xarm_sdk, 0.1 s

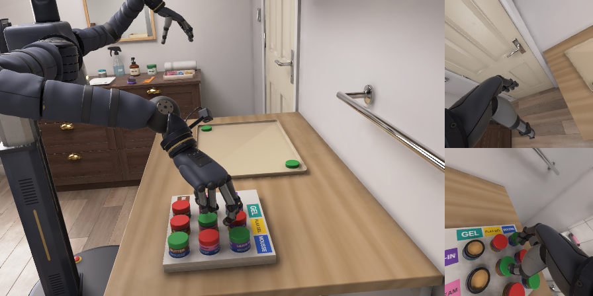R 347 -674 76, 3 -6 -100, 49 -87 7, 50, tips 15 14 125, 24 79 125, 7 79 125, -10 40 66, -22 39 59. L 496 268 320, 0 0 -100, -100 0 0, 96, tips 15 12 123, 21 -106 124, 4 -106 125, -13 -107 122, -28 -104 102. Base. Camera 183 -1261 467, 28 88 -38, 95 -32 -6
right.set_servo_cartesian([347.0, -673.6, 76.4, 176.0, 0.1, 29.2])
right.set_gripper_position(446)
right.move_thumb(15.0, 13.7, 124.6)
right.move_index(24.2, 78.9, 125.5)
right.move_middle(6.6, 79.1, 125.5)
right.move_ring(-9.9, 39.9, 66.1)
right.move_little(-21.6, 39.0, 59.3)
left.set_servo_cartesian([495.5, 268.5, 319.7, -180.0, 0.0, -90.0])
left.set_gripper_position(850)
left.move_thumb(15.1, 12.0, 123.1)
left.move_index(21.1, -105.7, 124.2)
left.move_middle(4.0, -106.2, 125.3)
left.move_ring(-12.5, -106.9, 121.5)
left.move_little(-28.1, -104.4, 102.2)
base.move(0.0, 0.0, 0.0)

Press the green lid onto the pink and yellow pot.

right.set_servo_cartesian([348.9, -677.0, 72.3, 175.6, -0.1, 29.2])
right.set_gripper_position(448)
right.move_thumb(15.1, 13.7, 124.6)
right.move_index(24.2, 79.1, 125.5)
right.move_middle(6.6, 79.2, 125.4)
right.move_ring(-9.9, 39.8, 66.1)
right.move_little(-21.4, 39.0, 59.3)
left.set_servo_cartesian([495.3, 268.6, 319.8, -180.0, 0.0, -90.0])
base.move(0.0, -0.1, 0.0)
